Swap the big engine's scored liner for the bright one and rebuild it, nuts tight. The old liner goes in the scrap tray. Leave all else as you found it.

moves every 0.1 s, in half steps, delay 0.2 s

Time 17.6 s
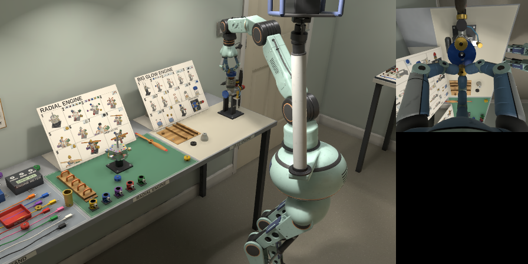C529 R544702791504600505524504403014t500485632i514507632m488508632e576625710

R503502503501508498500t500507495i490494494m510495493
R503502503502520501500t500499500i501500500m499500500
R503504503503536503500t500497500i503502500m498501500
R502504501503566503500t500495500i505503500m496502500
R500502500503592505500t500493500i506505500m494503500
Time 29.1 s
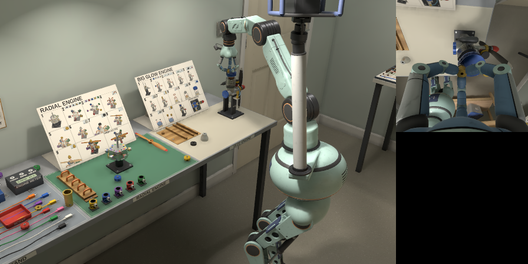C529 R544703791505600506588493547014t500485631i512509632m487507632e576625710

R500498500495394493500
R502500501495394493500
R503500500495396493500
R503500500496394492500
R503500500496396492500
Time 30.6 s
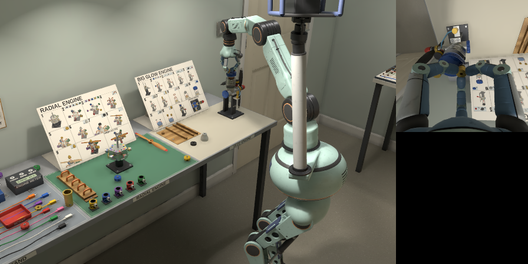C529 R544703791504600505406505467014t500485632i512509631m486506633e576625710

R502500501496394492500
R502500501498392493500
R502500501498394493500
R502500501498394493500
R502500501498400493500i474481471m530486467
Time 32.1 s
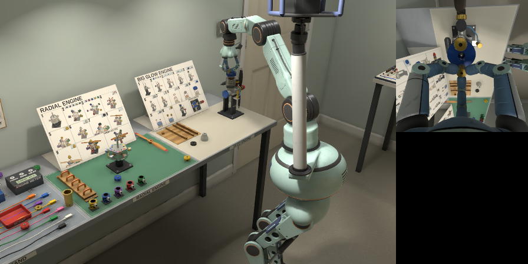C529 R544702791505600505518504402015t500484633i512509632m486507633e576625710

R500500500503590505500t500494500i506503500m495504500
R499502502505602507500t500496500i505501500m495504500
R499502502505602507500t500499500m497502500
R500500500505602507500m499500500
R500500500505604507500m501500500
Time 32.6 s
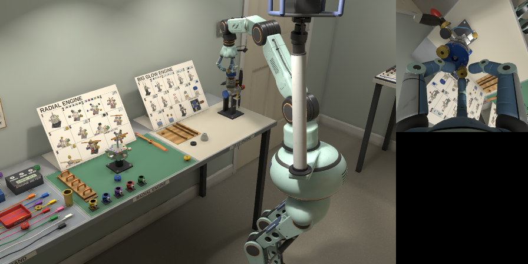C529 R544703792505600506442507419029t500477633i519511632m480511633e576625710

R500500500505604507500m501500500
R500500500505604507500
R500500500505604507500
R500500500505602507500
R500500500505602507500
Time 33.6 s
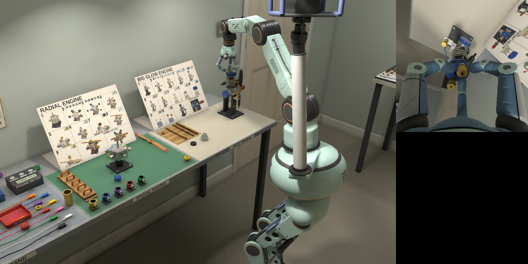C529 R544702792505600505445498584028t500478633i519511632m481511633e576625710

R500500500505602507500
R500500500505604507500
R500500500505604507500
R500500500505602507500
R500500500505604507500
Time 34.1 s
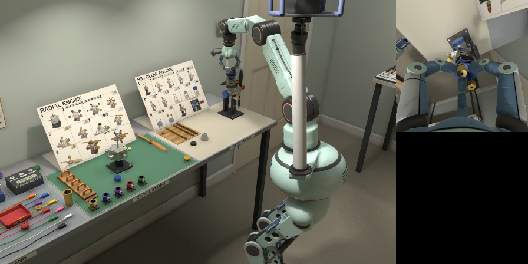C529 R544702792505600505537493592028t500478633i519511632m481511633e576625710

R500500500505604507500
R500500500505604507500
R500500500505602507500
R500500500505604507500
R500500500505598507500
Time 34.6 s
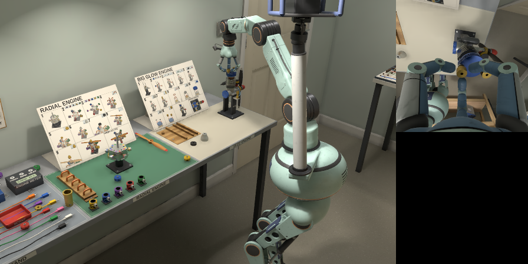C529 R544703792505600505598494521028t500478633i519511632m481511633e576625710

R500500500503560503500
hold
R500500500500502500500
R500500500
Rt500505500i496498500m504497500
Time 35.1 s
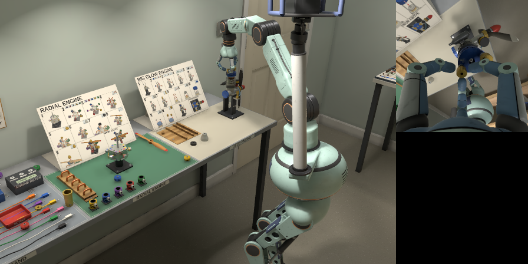C529 R544703792505600505597497474028t500478633i519511632m481511633e576625710

R500500500500498500500
R500500500500496500500t500505500i496498500m504497500
R500500500500492500500t500504500i496497500m505498500
R500500500500490500500t500499500i496497500m505498500
R500500500498484499500i498499500m500500499
R500502500498472499500t500509493i488493491m512493490
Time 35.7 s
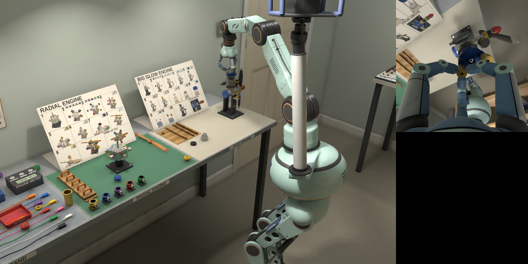C529 R544702792505600506598497479017t500483633i514508633m486508633e576625709

R500502500497454497500t500520486i477487478m523487477
R500500500497434495500t500520485i476486475m525486475
R500498500497414495500t500518487i478486478m524487478
R500498500497400495500t500520485i475485475m526485474
R500498500495396493500t500522483i473484471m528484470
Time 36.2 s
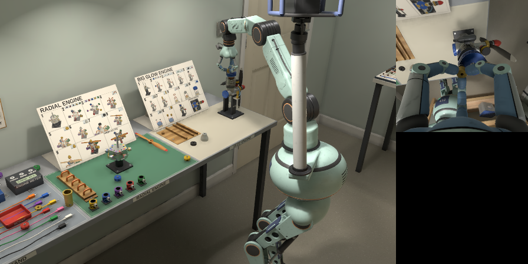C529 R544703791505600505595494531014t500485631i512508632m487508632e576625710

R500498500495396493500t500523481i472483468m529483467
R502498501495394493500
R502498501496396492500
R500498500496394492500i472483469
R500500500495392493500
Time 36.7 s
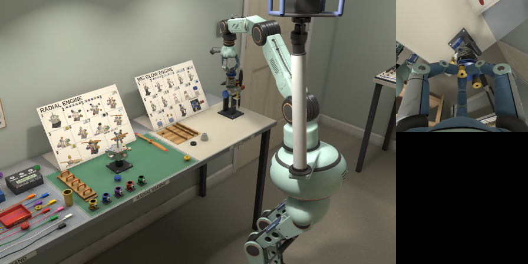C529 R544703791505600505528494596014t500485632i513508632m487508633e576625710

R502500501495394493500
R503500500496394492500
R501500498496394492500
R501500498496394492500
R503500500496394492500
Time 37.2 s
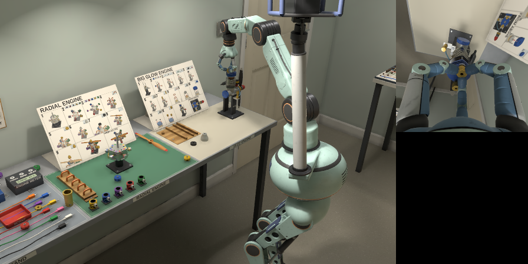C529 R544703791504600505434499575014t500485632i513507631m487508633e576625710

R503500500496392492500
R503500500496396492500t500523479i471484470m529483465
R503500500496394492500
R502500501496394492500
R502500501496394492500
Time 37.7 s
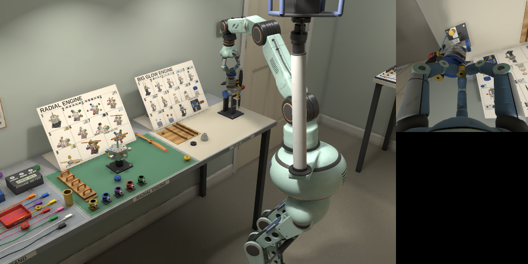C529 R544703791504600505401505486014t500485633i513507631m487508633e576625710

R502500501496394492500
R502500501496394492500
R502500501496394492500
R502500501496394492500
R502500501496392492500
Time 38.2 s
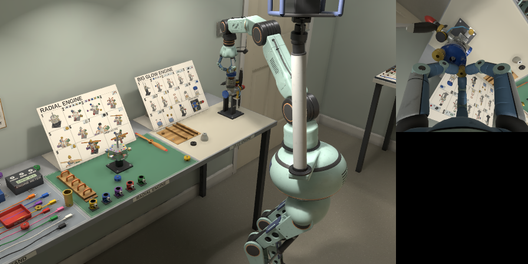C529 R544702791504600505458506410014t500485633i513507632m488508632e576625710

R502500501498400493500
R502500501498438496500
R502500501501478498500
R502500501501496498500
hold
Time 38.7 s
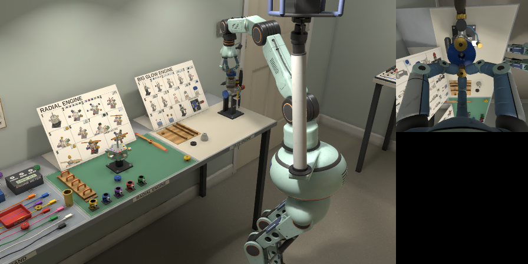C529 R544702791504600505524503403014t500485632i513507632m488508632e576625710

Ri471486470m528483467
Rt500519485i476488479m523486477
R502500501503504500500t500507495i490495494m510494493
R502500501503508500500t500499500i501500500m499500500
R502500501502518501500t500497500i503501500m498501500
R502500501502536501500t500495500i504503500m496502500
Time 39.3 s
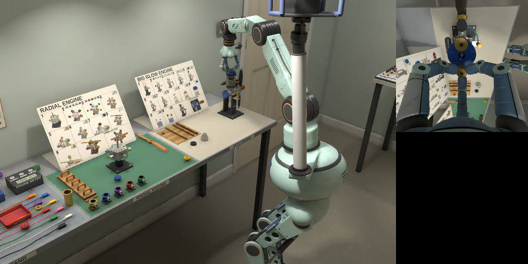C529 R544702791505600505522504403015t500484633i513507633m487508632e576625710

R500500500503568503500t500494499i506504500m494503500
R499500502505596507500i504503500m494503500
R500500500505610507500t500498500m497501500
R500500500505610507500
R500502500505612507500t500501500
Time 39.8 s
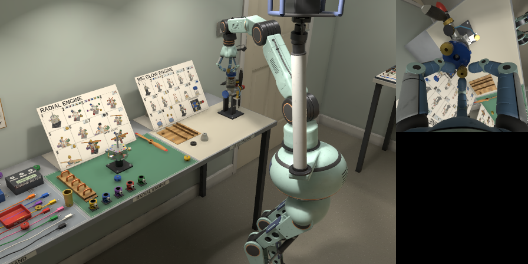C529 R544702792505600505456507411029t500477632i519511632m480512632e576625710

R500500500505610507500t500501500m501500500
R500500500505610507500
R500500500505610507500
R500500500505612507500
R500500500505610507500
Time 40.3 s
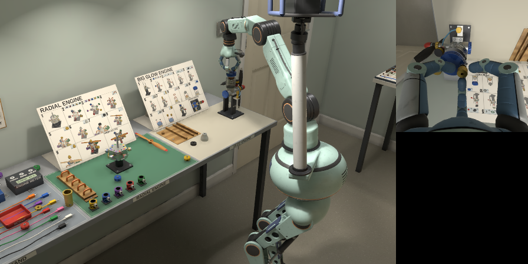C529 R544702792505600505400505494028t500478633i519511632m481511632e576625710

R500500500505612507500
R500502500505612507500
R500500500505610507500
R500500500505610507500
R500500500506612508500
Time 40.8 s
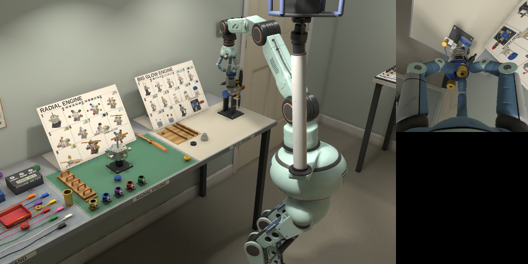C529 R544703791505600505444499583028t500478633i519511632m481511632e576625710

R500500500506610508500
R500500500505612507500
R500500500505612507500
R500500500506614508500
R500500500506612508500
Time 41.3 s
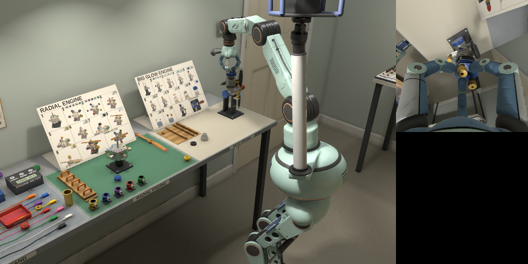C529 R544703792505600505544493590028t500478633i519511632m481511632e576625710

R500500500505612507500
R500500500505610507500
R500500500505610507500
R500500500505606507500
R500500500503564505500
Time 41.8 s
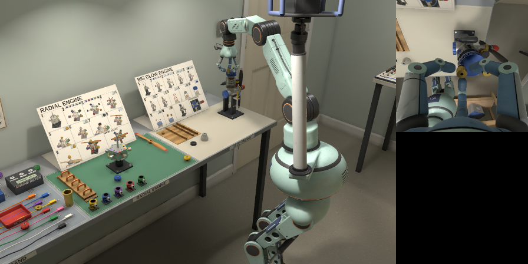C529 R544703791505600505600495506028t500478633i519511632m481511632e576625710

hold
R500500500500504500500
hold
hold
R500500500500496500500t500505500i496498500m504497500
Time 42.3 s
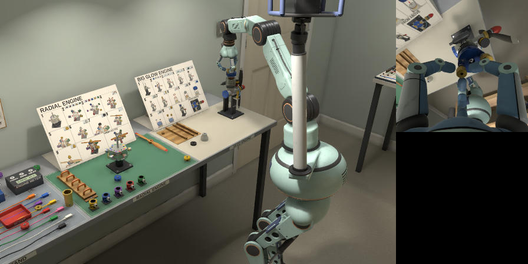C529 R544703792505600505597497477028t500478633i519511632m481511632e576625710

R500500500500494500500
R500500500500492500500i496498500m504497500
R500500500500490500500t500504500i496498500m504498500
R500500500498484499500i496498500m504498500
R500500500500474497500t500498500i496497500m500501500
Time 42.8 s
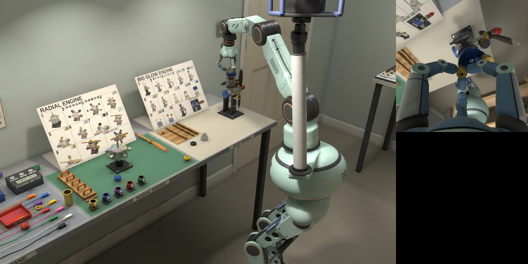C529 R544703792504600505598496483018t500483633i515509633m485508633e576625710

R500500500498454496500t500504497i494496496m507496496
R500500500497434495500t500514489i482489484m519489483
R500500500495416496500t500522483i475485473m527485473
R500498500495402496500t500524480i473483468m529484468
R500498500495394493500t500523481i473483469
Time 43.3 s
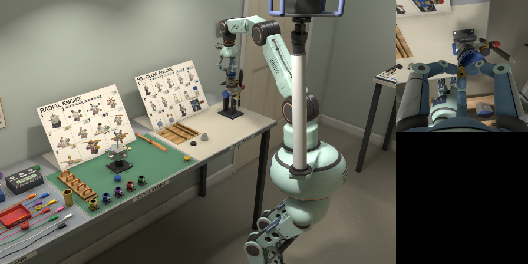C529 R544703792505600505594494532014t500484632i512508632m487508632e576625710

R500498500496394492500m528483468
R500498500495394493500
R500498500495396493500m528482467
R503498500495396493500
R501498498496394492500
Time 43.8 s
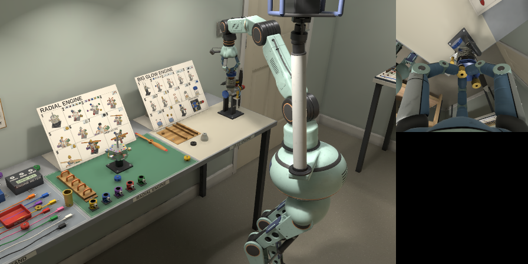C529 R544703792504600505526494596014t500485632i512508632m487508633e576625710

R501498498496394492500
R503498500495396493500
R503498500495396493500
R503498500496394492500
R503498500496396492500
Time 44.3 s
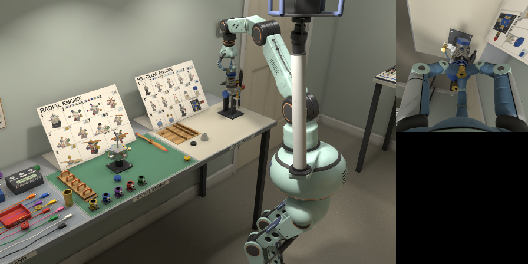C529 R544703791504600505433499575014t500485632i513508631m487508633e576625710

R503498500496396492500
R503498500496394492500
R503498500496396492500t500523479i473483471m528483466
R502498501496394492500
R503498503495396493500
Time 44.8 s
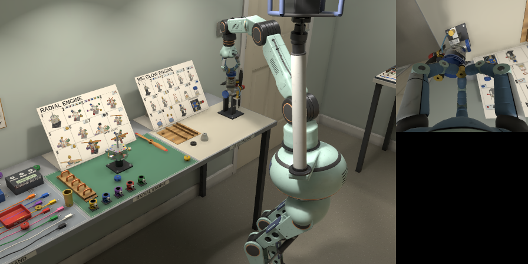C529 R544703791505600505401505487014t500485632i512508631m487507632e576625710

R503498503495394493500
R503498503496396492500
R502498501498398493500
R502496501498394493500
R502496501498394493500
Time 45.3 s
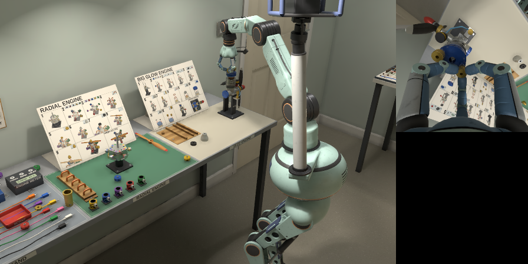C529 R544702791504600505456506411014t500485632i513508632m487508632e576625710

R502498501498404493500
R502498501497438495500
hold
hold
hold
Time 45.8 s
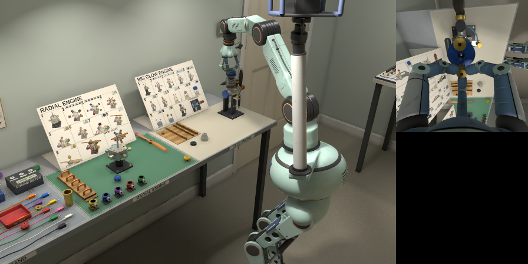C529 R544702791505600505521504402014t500485632i513508632m487508632e576625710

R502496501
R502490501
R502476501
R498464496
R491452474500504500500
R481448448500512503500
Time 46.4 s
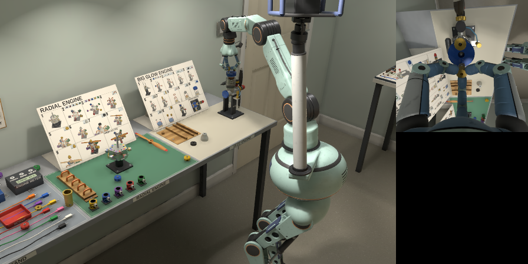C529 R544698791505600505521504402014t500485632i513508632m487508632e577624709

R472462422500528503500
R466488406500542503500
R466516406499548504500
R467538412499552504500
R472560424499552504500m527482467
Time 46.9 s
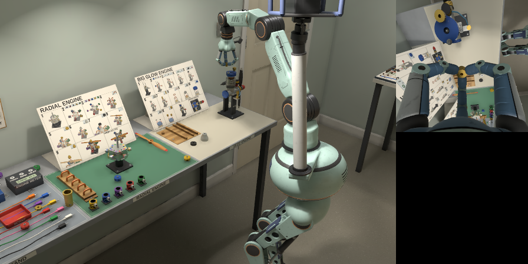C529 R537690773504600505497505400014t500485632i513508632m487508632e577613693

R476578435499554504500
R481588451499554504500
R484596460497554503500
R488600471497554503500
R491602479499552504500
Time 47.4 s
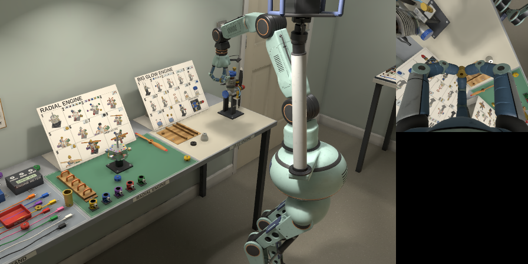C529 R531709755503600503449504414014t500485632i513508632m487508632e575612689

R493606484499552504500
R496604489499552504500
R498606496499554504500
R498604499500552503500
R499600502500540503500
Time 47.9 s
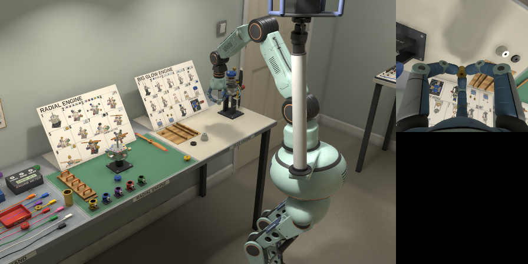C529 R529738750501600501414502449014t500485632i513508632m487508632e567620697

R500592500499528502500
R502576501499514502500
R500562500
R500544500
R500528500502500501500
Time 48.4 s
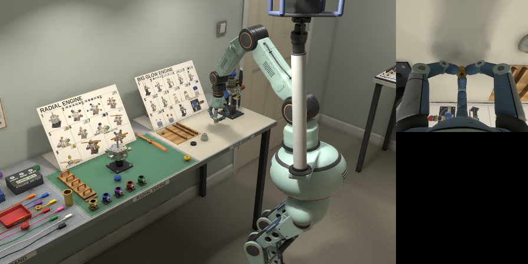C529 R529762750501600500403500474014t500485632i513508632m487508632e560632706

R500518500
R500512500
hold
R500504500i473483471m527481466
hold
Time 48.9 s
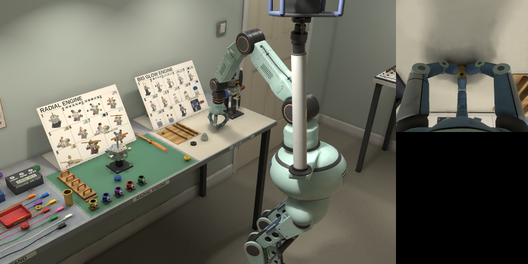C529 R529768750500600501403500474014t500485632i513508632m487508632e559635707

hold
Rt500513491i484490488m516488486
Rt500501500i499500500m501500500
Rt500498500i501501500m499501500
Rt500496500i503502500m497502500
Rt500494500i505503500m495503500
Ri505503501m495503500
Rt500498500i503502501
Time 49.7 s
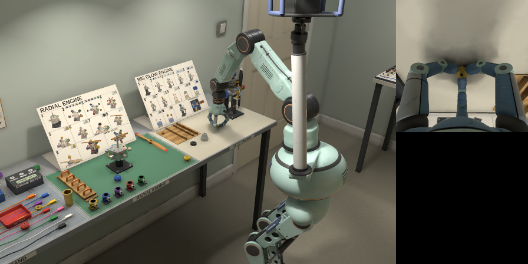C529 R529768750500600500403500474021t500480632i515509632m484509632e559635708

Rm499500500
Rt500501500
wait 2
R500482500t500499500i501500500m499501500
R500460500500504500500
R502434501500520500500
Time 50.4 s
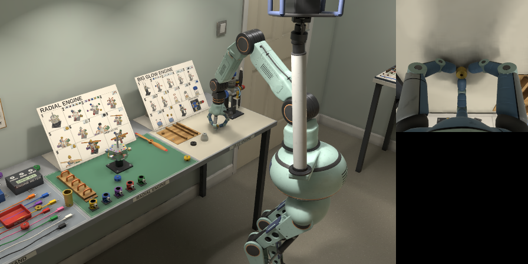C529 R529767750500600500403500474027t500479632i518511633m481511632e559634707

R502418501500542500500
R503416505499570502500
R507424511499592502500
R509426518499604502500
R510430519497604500500
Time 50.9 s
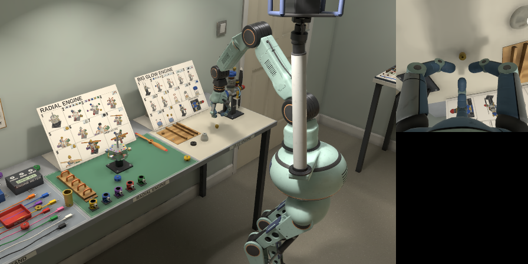C529 R530747752500600501403499524029t500478633i519511633m480511633e566623700

R510430522497604500500
R511430525499606502500
R514432527500608500500
R515434528500606500500
R515434528499604502500
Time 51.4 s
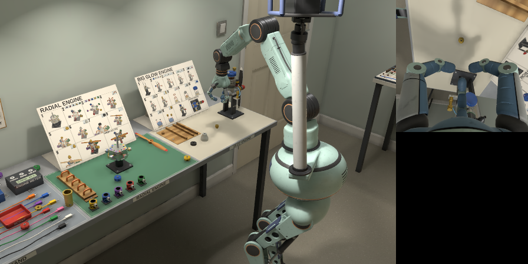C529 R533728758500600501467499594029t500478633i519511633m480511633e572617696

R514432530499606502500
R514434530499608502500
R514436530500604500500
R517434533500606500500
R517438535499606502500
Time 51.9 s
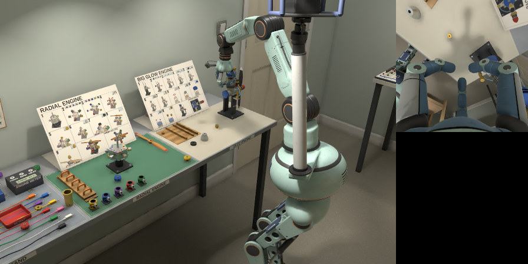C529 R537710766500600500560500580029t500478633i519511633m480511633e576614695

R521442541499608502500
R522448545500606500500
R526456553500608500500
R526468559499604502500
R530478564499606502500
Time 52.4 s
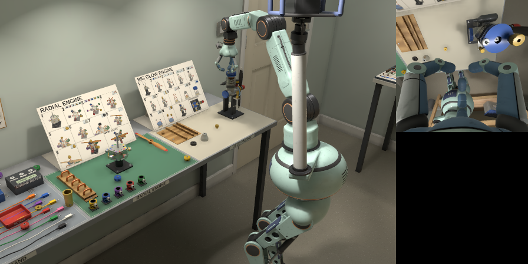C529 R542695778500600500600500492029t500478633i519511633m480511633e579616700

R531490565500602500500
R533506570500592500500
R533522570500576500500
R526538553500546500500
R514546533501518498500
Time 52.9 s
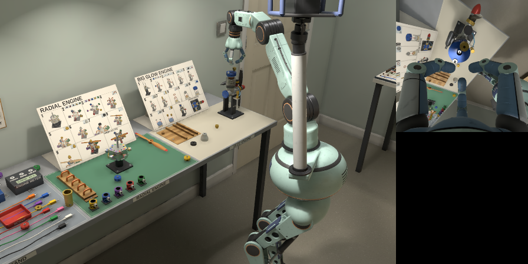C529 R551694796500600500558500418029t500478633i519511633m480511633e580627714

R507540514
R500528503
R500514500
hold
hold
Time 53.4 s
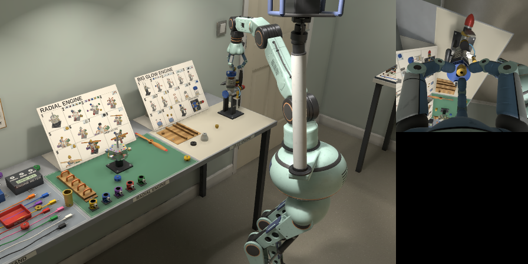C529 R553703800500600500551500414029t500478633i519511633m480511633e580632718

hold
Rt500505500i496497500m504497500
hold
Rt500505500i496498500m504497500
Rt500504500i495498500m504498500
Ri495498500m504498500
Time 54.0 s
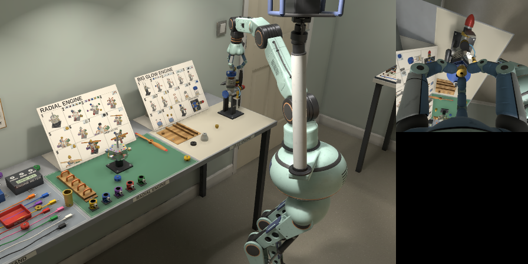C529 R553703800500600500551500414020t500482633i516509633m484509633e580631718

Rt500498500i495497500m501500500
Rt500504497i494496495m507496495
Rt500515489i482489483m519489483
Rt500519486i478487477m523487478
Rt500517488i479488480m522487480
R498500499500492500500
R498500499500476500500t500517487i478487478m523486478
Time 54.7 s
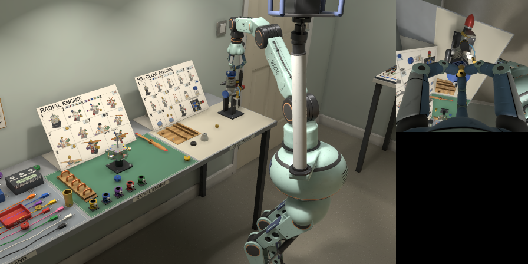C529 R553703800500600500551500414014t500485632i512507632m486508632e581631718

R498500499500458500500t500519485i477486476m525486476
R498500499500440500500t500521484i475485473m527485473
R498500499500422500500t500523481i474483469m530485468
R498500499501406498500i474482469
R497500497501396498500
